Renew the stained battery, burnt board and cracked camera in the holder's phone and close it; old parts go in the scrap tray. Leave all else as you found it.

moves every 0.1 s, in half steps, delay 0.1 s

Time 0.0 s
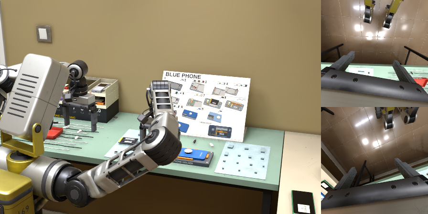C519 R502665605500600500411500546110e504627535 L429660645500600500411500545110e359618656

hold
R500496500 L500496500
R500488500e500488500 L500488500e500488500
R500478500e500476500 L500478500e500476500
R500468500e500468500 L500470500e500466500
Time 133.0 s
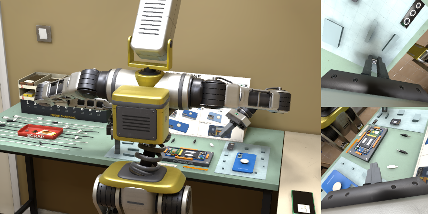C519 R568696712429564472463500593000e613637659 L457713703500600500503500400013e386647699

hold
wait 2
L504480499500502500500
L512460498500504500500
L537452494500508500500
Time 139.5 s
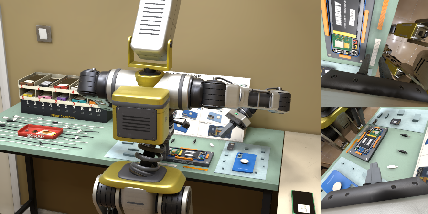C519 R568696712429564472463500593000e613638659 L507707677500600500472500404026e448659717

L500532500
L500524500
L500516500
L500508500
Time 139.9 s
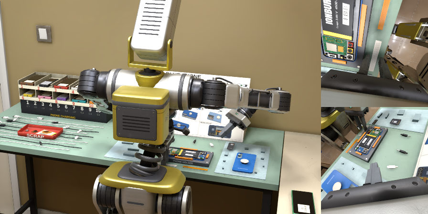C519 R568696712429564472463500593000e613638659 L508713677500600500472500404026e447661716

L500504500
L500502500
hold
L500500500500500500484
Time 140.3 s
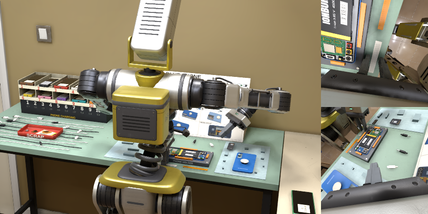C519 R568696712429564472463500593000e613638659 L508713677500600500472500404026e447661716

hold
hold
hold
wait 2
L502480502
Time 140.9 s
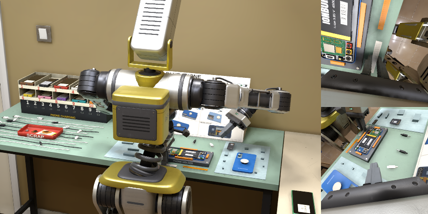C519 R568696712429564472463500593000e613638659 L508713677500600500472500404015e447661716

L507458505
L526444520
L547442537
L565458550
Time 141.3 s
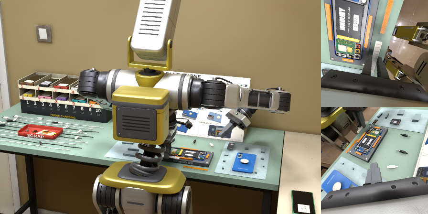C519 R568696712429564472463500593000e613638659 L513702682500600500472500404015e452656718

L575478558
L575494558
L570504553502498500500
L554508541
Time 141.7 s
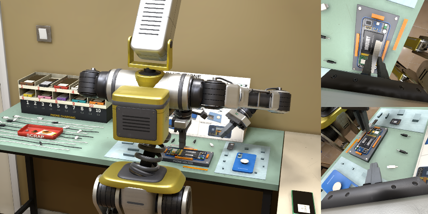C519 R568696712429564472463500593000e613638659 L530700694499600500473499404015e462651718

L535506528
L517502513
L505500503
hold
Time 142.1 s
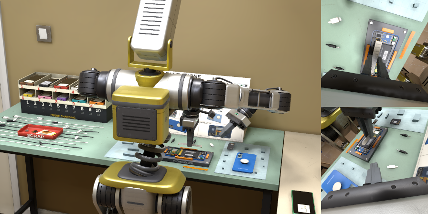C519 R568696712429564472463500593000e613638659 L535701697500600500473500404015e466650717

hold
L500512500
L500522500
L500526498
L500524500e497518492
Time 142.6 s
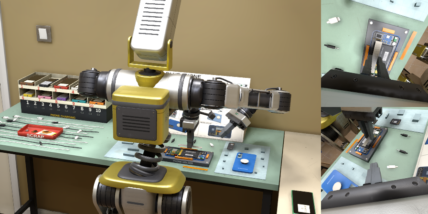C519 R568696712429564472463500593000e613638659 L535704697500600500473500404015e465651717

L500518500
L500512500
hold
L500504500
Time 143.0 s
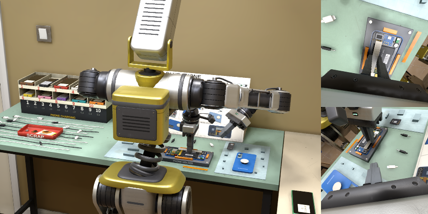C519 R568696712429564472463500593000e613638659 L535707697500600500473500404015e465654716

hold
L500500500500500500510
L500500500500500500506
hold
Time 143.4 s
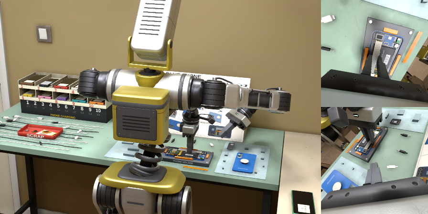C519 R568696712429564472463500593000e613638659 L535708697500600500473500404025e465654716

hold
hold
L500494500
L500490500
L500492500
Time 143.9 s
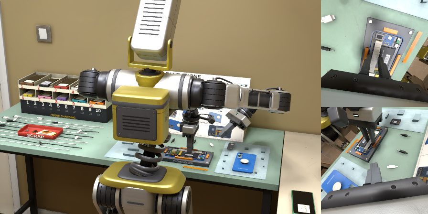C519 R568696712429564472463500593000e613638659 L535707697500600500473500404021e465653716

L500496500
hold
L500498500500500500479
hold
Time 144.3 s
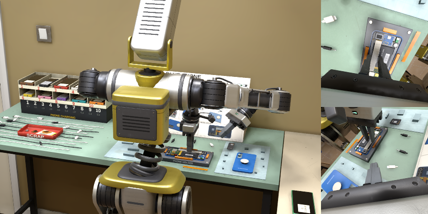C519 R568696712429564472463500593000e613638659 L535706697500600500473500404016e465653716

L502500500
hold
L500502500
L500506500
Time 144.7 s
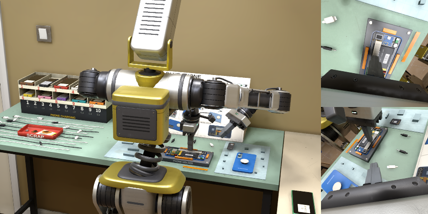C519 R568696712429564472463500593000e613638659 L535706697500600500473500404000e465653716

L500512500
L500514500
L500512500
L498514500
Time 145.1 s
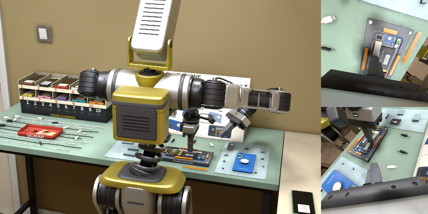C519 R567696712429564472463500593000e613638659 L535707697500600500473500404000e465653716

L498516500
hold
L498516500
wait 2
L498500500
L500484498500500500522
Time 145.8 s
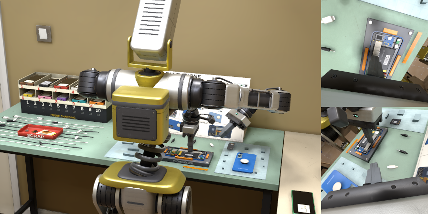C519 R567696712429564472463500593000e613638659 L535708697500600500473500404000e465653716

L502470486
L503464469
L508478440
L512496415
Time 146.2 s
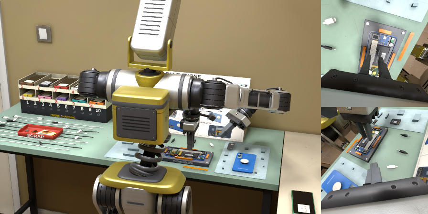C519 R568696712429564472463500593000e613638659 L535702692500600501473501404022e468652715

L514510406
L512514415
L509514436
L505510459498502500500
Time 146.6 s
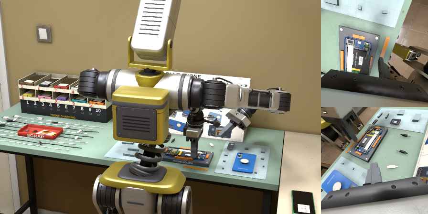C519 R568696712429564472463500593000e613638659 L538704672500600501473501404022e477655709

L503504479
hold
L500500500
hold
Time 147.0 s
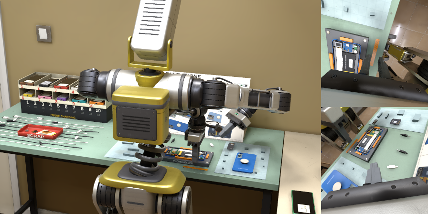C519 R568696712429564472463500593000e613638659 L538704669500600500472500404022e478656707

L500504500
L500514500
L500526502
L500532502e494518491
L500532500
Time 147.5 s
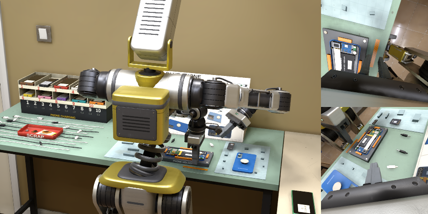C519 R568696712429564472463500593000e613638659 L538709669500600500472500404022e477658706

L500524500
L500514500
L500508500
L500506500
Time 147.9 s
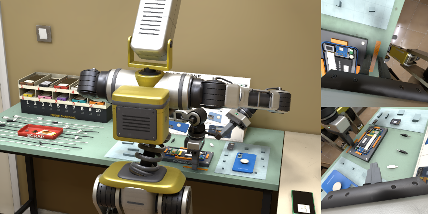C519 R568696712429564472463500593000e613638659 L538713669500600500472500404022e476660706

hold
hold
L500500500500500500486
hold
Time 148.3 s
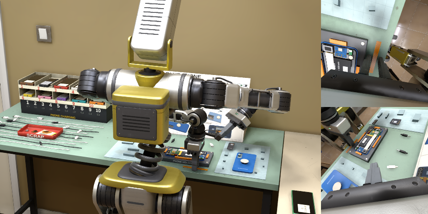C519 R568696712429564472463500593000e613638659 L538714669500600500472500404022e476660706

hold
hold
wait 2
L500476502
L497452509
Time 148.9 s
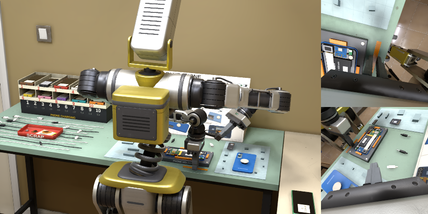C519 R568696712429564472463500593000e613638659 L538710670500600500472500404011e476659706

L492440534
L486440559
L481462578
L480490587
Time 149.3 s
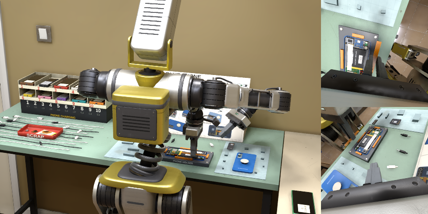C519 R568696712429564472463500593000e613638659 L536700681500600500472500404011e471653713

L484504572
L490506548
L496504523
L497502507
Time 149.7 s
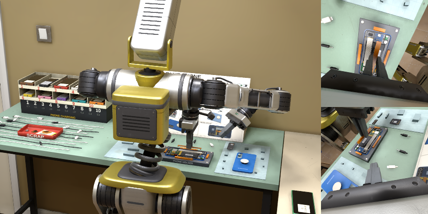C519 R568696712429564472463500593000e613638659 L533701693500600500472500404011e466651717

hold
hold
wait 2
L502510500
L502520500500498500500
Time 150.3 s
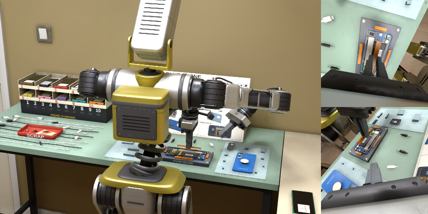C519 R568696712429564472463500593000e613638659 L533701693500600500472500404011e465651717

L500524500
L500524500
L500518500
L500510500
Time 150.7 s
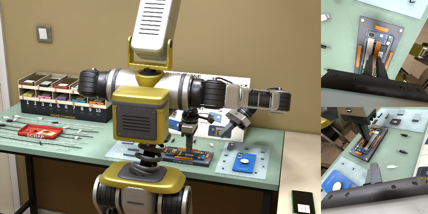C519 R568696712429564472463500593000e613638659 L533706693500600500473500404011e465653716

L500506500
hold
L500502500
L500500500500500500510
